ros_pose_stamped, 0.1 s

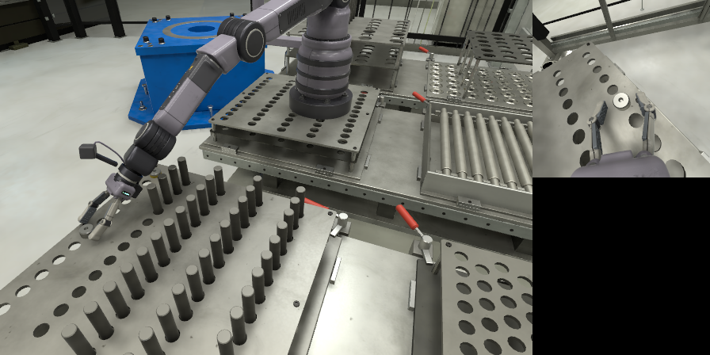R 719 -250 107, 72 -34 -60, -43 -90 0, 48. Camera 982 222 546, -73 -31 -61, -39 92 -1
pose: {position: {x: 0.7187, y: -0.2501, z: 0.1074}, orientation: {x: 0.873, y: -0.198, z: 0.434, w: 0.097}}
gripper: {position: 0.0481}

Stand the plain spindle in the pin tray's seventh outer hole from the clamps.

pose: {position: {x: 0.7187, y: -0.2501, z: 0.1304}, orientation: {x: 0.873, y: -0.198, z: 0.434, w: 0.098}}
gripper: {position: 0.0751}
